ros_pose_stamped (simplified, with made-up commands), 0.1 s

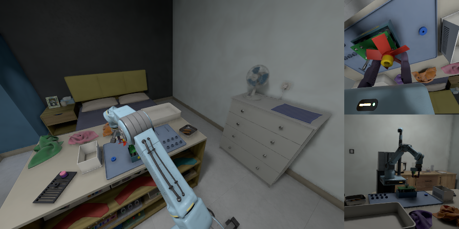R 678 131 199, 1 0 -100, 20 98 0, 47. Base. Camera 18 138 729, 74 -44 -50, -51 -86 0
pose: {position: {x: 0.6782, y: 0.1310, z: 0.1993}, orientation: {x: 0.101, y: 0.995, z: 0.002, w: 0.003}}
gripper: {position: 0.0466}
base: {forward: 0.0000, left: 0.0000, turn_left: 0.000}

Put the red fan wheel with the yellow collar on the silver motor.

pose: {position: {x: 0.6812, y: 0.1049, z: 0.2133}, orientation: {x: 0.014, y: 1.000, z: -0.002, w: 0.001}}
gripper: {position: 0.0403}
base: {forward: 0.0000, left: -0.0001, turn_left: 0.000}
